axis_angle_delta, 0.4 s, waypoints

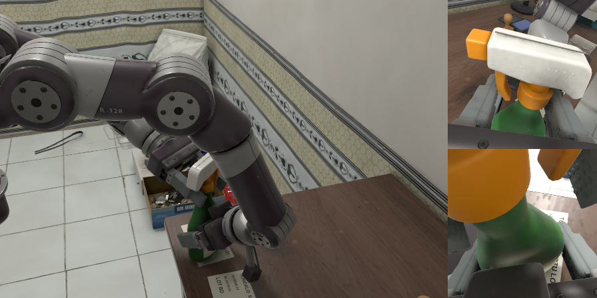R 375 -399 53, 27 75 -61, 94 -34 0, 83. L 380 -415 155, -15 -91 -38, -99 16 1, 55. Camera -202 -747 681, 74 39 -54, 47 -88 1

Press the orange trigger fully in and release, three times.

right position: -0.1 0.0 0.1; rotation: 0.42 0.80 -0.44 0.4; gripper: 7.3
left position: 0.2 0.0 0.1; rotation: -0.41 -0.91 0.11 0.7; gripper: 8.0
